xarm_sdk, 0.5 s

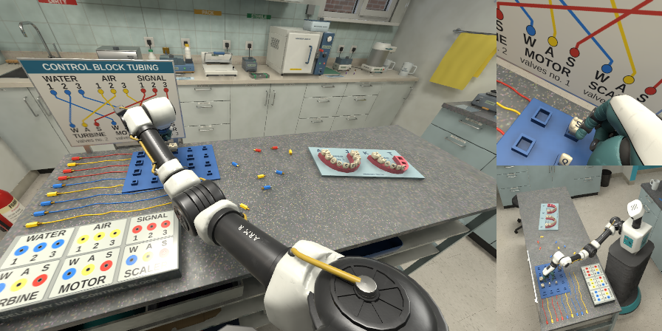R 755 -269 955, 13 23 -97, 87 -50 0, 22, tips 15 21 125, 15 73 126, 6 43 74, -10 40 66, -21 39 60. Base. Head -46 35. Camera 100 -66 1385, 51 -58 -63, -71 -70 7
arm.set_servo_cartesian([754.8, -269.0, 955.3, -180.0, -15.1, 60.3])
arm.set_gripper_position(193)
arm.move_thumb(15.2, 21.3, 124.6)
arm.move_index(15.2, 72.9, 125.6)
arm.move_middle(6.3, 43.4, 73.8)
arm.move_ring(-9.9, 40.3, 66.3)
arm.move_little(-21.0, 39.4, 59.8)
base.move(0.0, 0.0, 0.0)
head.move(-45.8, 35.4)

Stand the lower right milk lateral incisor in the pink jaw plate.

arm.set_servo_cartesian([757.3, -267.0, 922.3, -180.1, -15.1, 60.3])
arm.set_gripper_position(61)
arm.move_thumb(15.4, 31.7, 124.6)
arm.move_index(15.3, 61.5, 125.7)
arm.move_middle(6.3, 43.5, 74.0)
arm.move_ring(-10.0, 40.0, 65.4)
arm.move_little(-21.6, 39.2, 59.1)
